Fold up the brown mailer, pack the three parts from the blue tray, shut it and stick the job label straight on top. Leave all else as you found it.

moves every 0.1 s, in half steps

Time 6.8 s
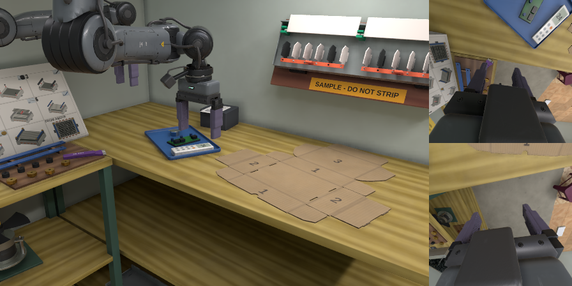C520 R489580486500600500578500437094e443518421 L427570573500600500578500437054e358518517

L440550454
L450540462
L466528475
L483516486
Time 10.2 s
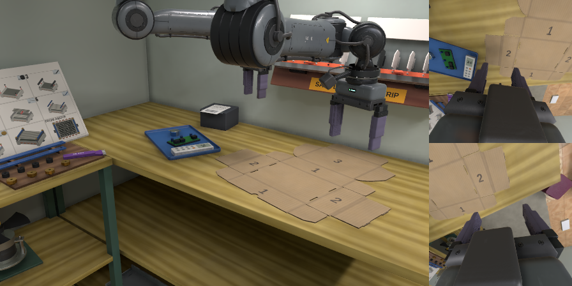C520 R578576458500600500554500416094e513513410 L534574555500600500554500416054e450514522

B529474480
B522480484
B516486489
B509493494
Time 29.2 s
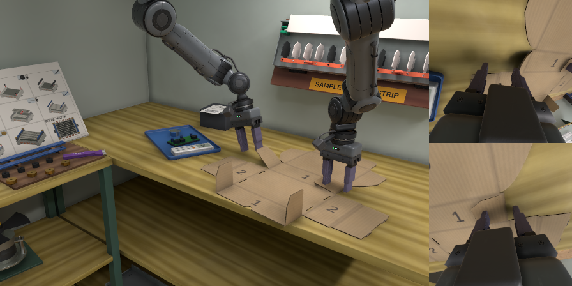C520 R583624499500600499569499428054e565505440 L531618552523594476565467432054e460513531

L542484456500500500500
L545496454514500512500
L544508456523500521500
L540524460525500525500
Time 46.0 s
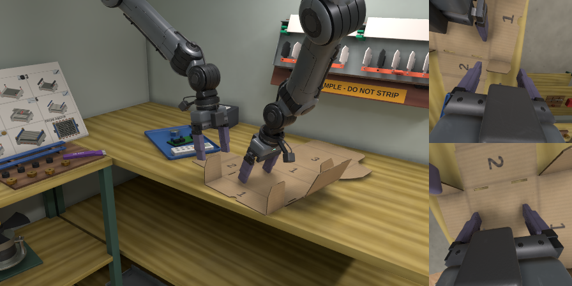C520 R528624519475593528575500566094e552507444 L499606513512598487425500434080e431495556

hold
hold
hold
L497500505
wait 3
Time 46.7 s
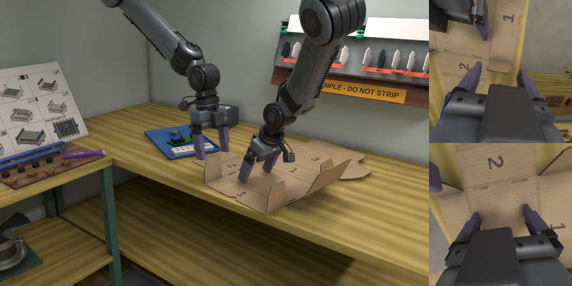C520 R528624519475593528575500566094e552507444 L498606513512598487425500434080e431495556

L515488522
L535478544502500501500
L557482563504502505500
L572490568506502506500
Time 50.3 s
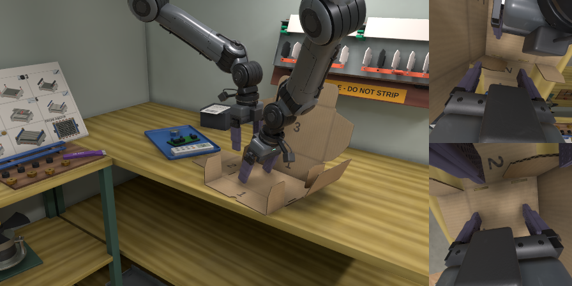C520 R528624519475593528575500566094e552507444 L523608536502600500424502434080e452504557

hold
L506502510
L523498524
L534498534
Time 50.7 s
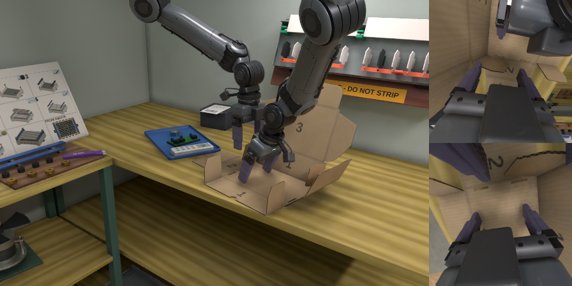C520 R528624519475593528575500566094e552507444 L526608539502600500424501435080e453504557

L534498534
L524484527
L509468512
L482464488
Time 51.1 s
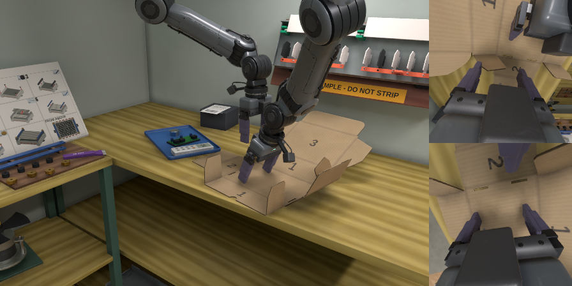C520 R528624519475593528575500566094e552507444 L530603542501600499424500435080e457505557

L454468466
L434480446
L427492438
L422502433
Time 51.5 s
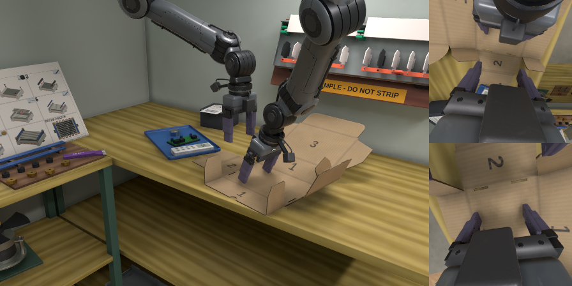C520 R528624519475593528575500566094e552507444 L516600530501600499424500435080e445502557

L423506436
L425508437
L431510443
L448522461
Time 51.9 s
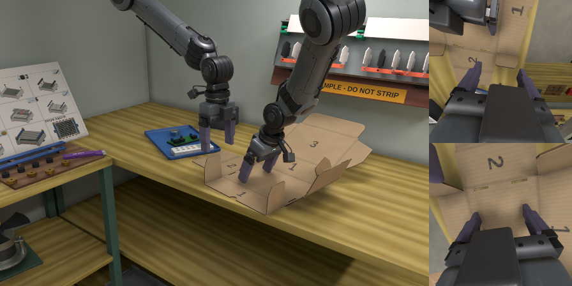C520 R528624519475593528575500566094e552507444 L500602516501600499424500435080e438497559

L472532480
L490522493
hold
L500500504
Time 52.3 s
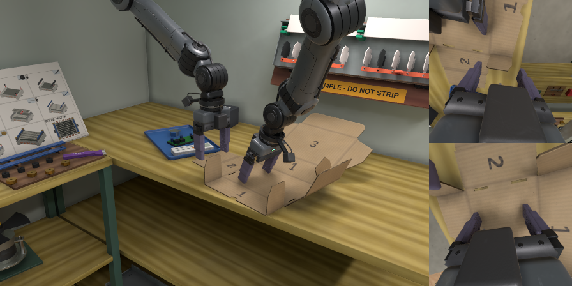C520 R528624519475593528575500566094e552507445 L498606514501600499424500435080e438498559

hold
L498504504
L499518502
L500532500500498500500
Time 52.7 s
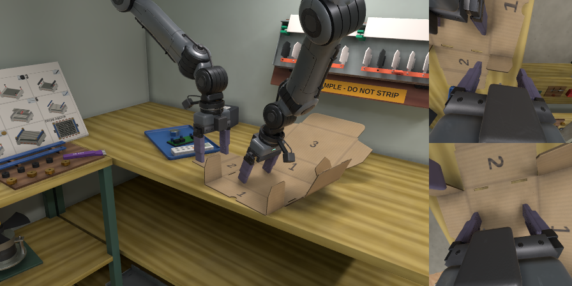C520 R528624519475593528575500566094e552507444 L498609514501600499425500434080e439499558

L500546500
L500552500
L504538505500498500500
L507520508
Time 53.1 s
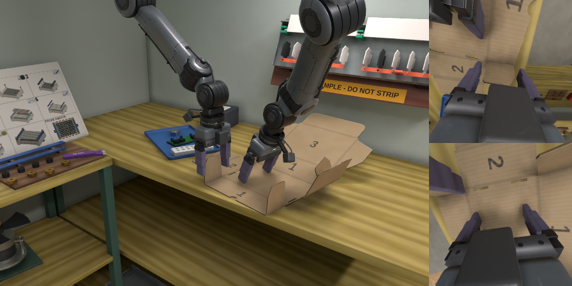C520 R528624519475593528575500566094e552507445 L498618514501600499426500433080e443502554

L507508513
L509500512
L510490515
L516480517
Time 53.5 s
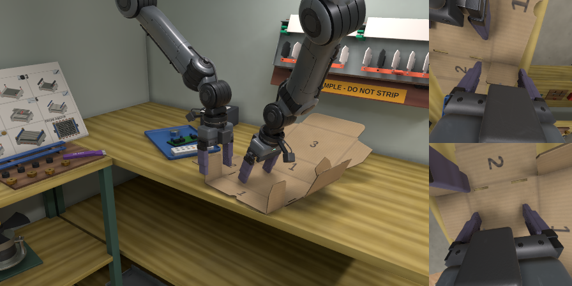C520 R528624519475593528575500566094e552507445 L500617516500600498425499433081e444502554

L523472526
L532468533
L540470540
R500500504 L495506497500500500500
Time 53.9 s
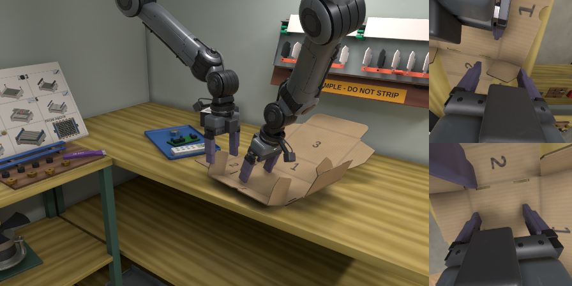C520 R529624519476593528575500566094e553507445 L505611520500600498425499433080e443501556

hold
hold
hold
hold
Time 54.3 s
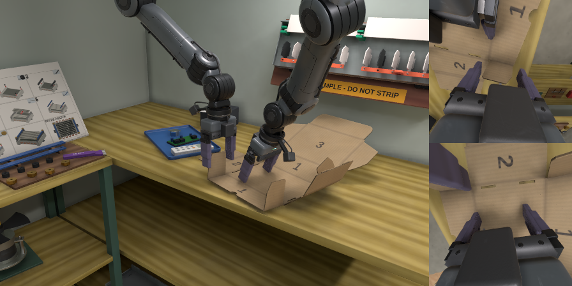C520 R528624520475593528575500566094e553507445 L502613518500600498425498434080e443502556

R501496498500502500500 L498500499501506498500
R504492500500504500500 L496502500502512496500
R509498505500508500500 L497512501502510496500
R511504506500512500500 L499520502501506498500
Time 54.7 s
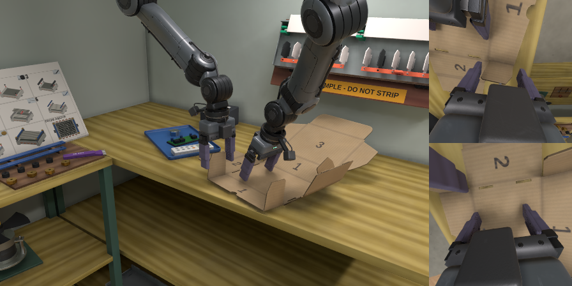C520 R530623520477593529578500563094e553508443 L501615518502600499421500439080e443501557

R507512504 L500518500
R503518499 L498512499
R499516502 L499508502
R500520500 L498504504
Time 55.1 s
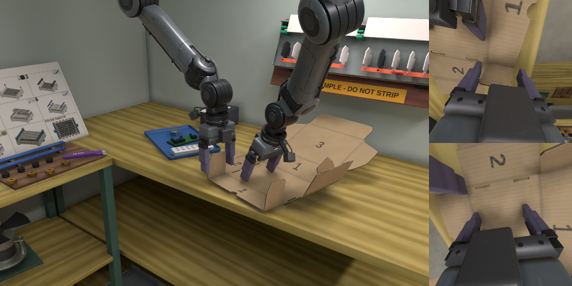C520 R530624520477593529579500561094e552507445 L501617517502600499421500439080e445502556

L499500502
hold
hold
L502500505
L506500510
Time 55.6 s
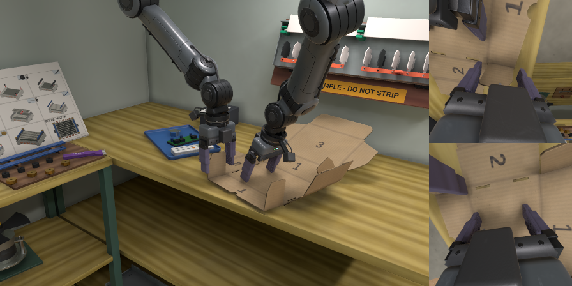C520 R530624520477593529579500561094e552507445 L502618518502600499421500439080e445502556

L507498513
L505498512
L506496510
L509490509
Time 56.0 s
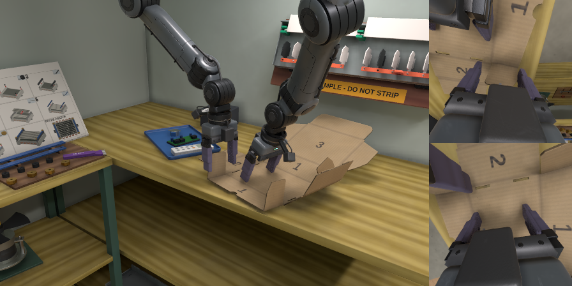C520 R530624520477593529579500561094e552507445 L503617519501600499421500439080e445502557

L509486512
L514482517
L519482519
L523482521
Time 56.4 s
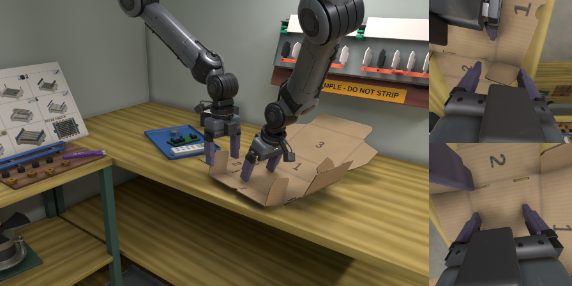C520 R530624520477593529579500561094e552507445 L505613521500600498420499439081e445502558

L523484521
R500500504500500500500 L500500504500500500500
L495506497
hold
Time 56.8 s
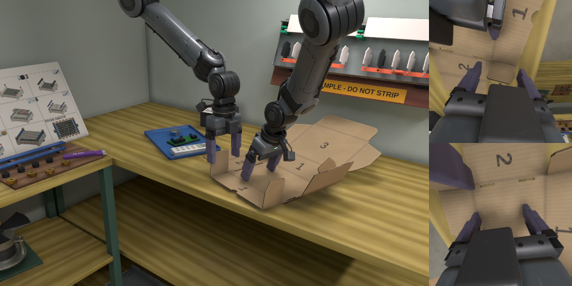C520 R530624521478593529579500561094e552508445 L506613522500600498421499439080e445502558

R500500500
hold
R500500500
L496502498498502504500
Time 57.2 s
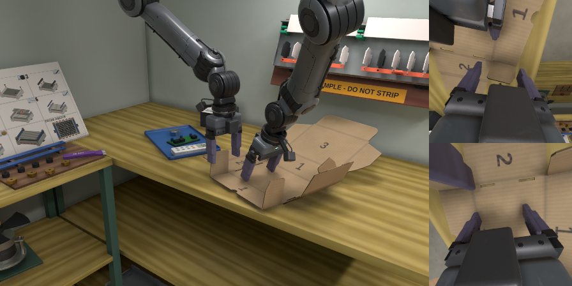C520 R531624521478593529579500561094e552507445 L506612522500600498420499440080e445501558

L494502499495506509500
L491508500494508511500
L490516502496508512497
L491524500497506510500
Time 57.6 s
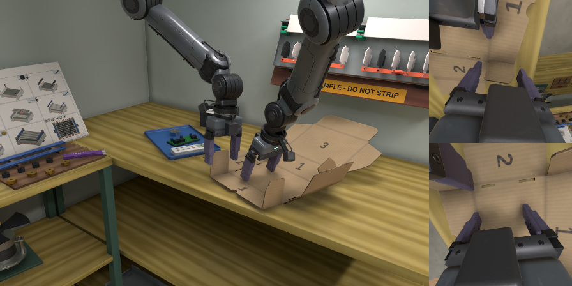C520 R530624521477593529579500561094e552507445 L504615522492600495417490444080e447503556

L495532497
L495532497
L496526498
L498516499
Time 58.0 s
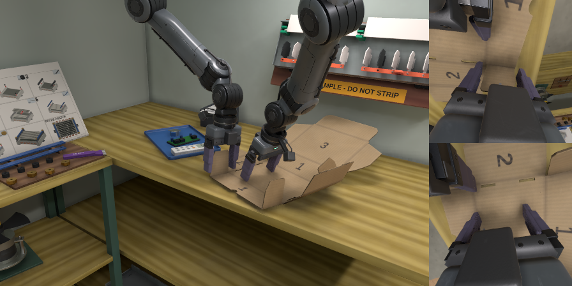C520 R531624521477593529579500561094e552507445 L503621522491599494417489445077e450505554

L500508500
L500502500
L500500500500500500475
hold
hold
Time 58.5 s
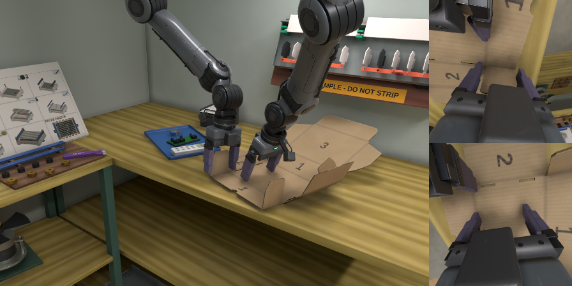C520 R531624521477593529579500561094e552507445 L503621521491599494417489445077e451505554

hold
hold
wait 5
L501500498
L499502497
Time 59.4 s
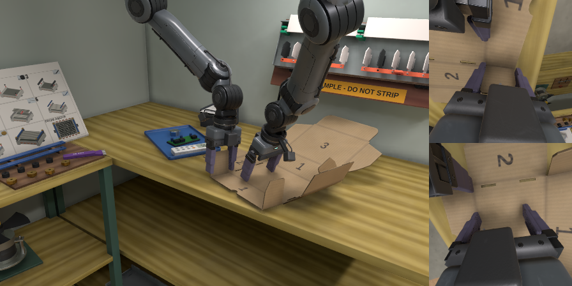C520 R531624521477593529579500561094e552507445 L503621521491599494417489445063e451505554

hold
hold
R504490497 L499500497
R507480495 L500500496
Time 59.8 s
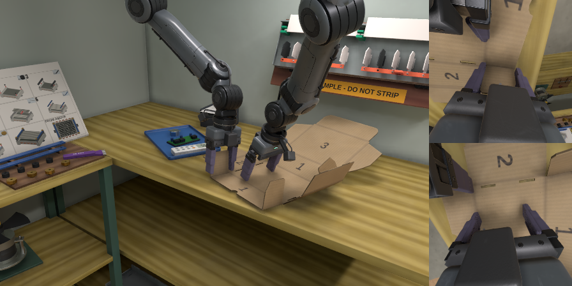C520 R531623521477593529579500561094e553507444 L503622521491599494417489445063e451505554

R517478482502502501500 L501500485498496499500
R521482470 L501500473498492499500
R520488459500496500500 L500500457500488500500
R516492458500488500500 L502500446500486500500
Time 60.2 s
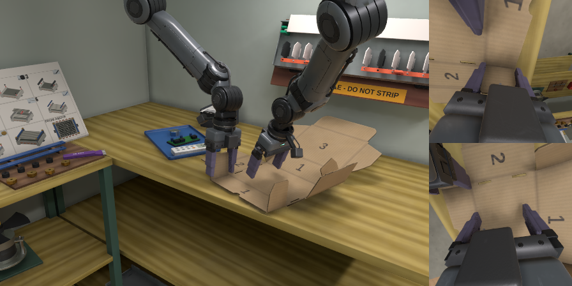C520 R535619515477593530579500562094e559509433 L503621515491599493421489440063e450506551

R515494456500486500500 L503500443500486500500
R516494458500486500500 L503500445500486500500
R512496470500488500500 L502500454497490501500
R507498483500492500500 L504500468495492504500
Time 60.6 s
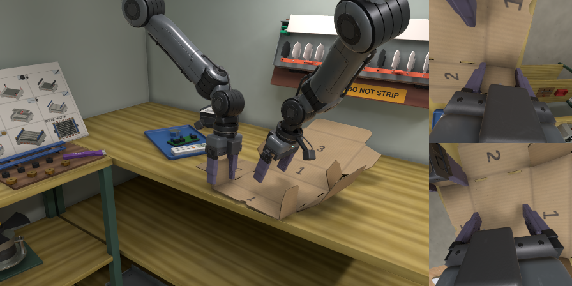C520 R538618506474593527572499569094e565508426 L503621504492599492428488432063e450508544

R501498494 L503498486490496510500
R502500496 L502496496485498515500
L502494501482500517500
L503494504481500519500
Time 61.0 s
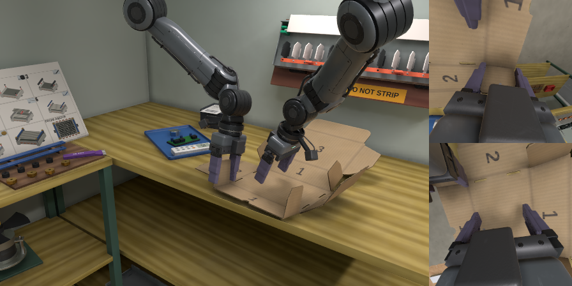C520 R538617505474593527571500570094e565508426 L504620502482597482431475432063e453510539

L504496505480500521500
L504496505480500521500
L504496505481500519500
L504496505481500519500
